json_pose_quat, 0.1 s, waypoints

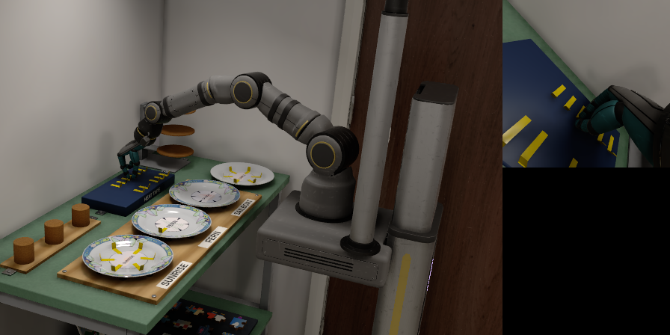R 661 -89 34, -14 0 -99, 99 0 -14, 0, tips 13 31 105, 14 47 106, 6 37 62. Base. Camera -234 1490 731, 30 -89 -34, -94 -34 8
{"arm": {"position": [0.661, -0.089, 0.034], "rotation": [0.050, -0.705, -0.705, 0.050], "gripper": 0.000, "thumb": [0.013, 0.031, 0.105], "index": [0.014, 0.047, 0.106], "middle": [0.006, 0.037, 0.062]}, "base": [0.000, 0.000, 0.000]}

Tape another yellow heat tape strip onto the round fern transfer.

{"arm": {"position": [0.660, -0.088, 0.045], "rotation": [0.049, -0.707, -0.704, 0.049], "thumb": [0.013, 0.036, 0.105], "index": [0.014, 0.041, 0.105]}, "base": [0.000, -0.001, 0.000]}
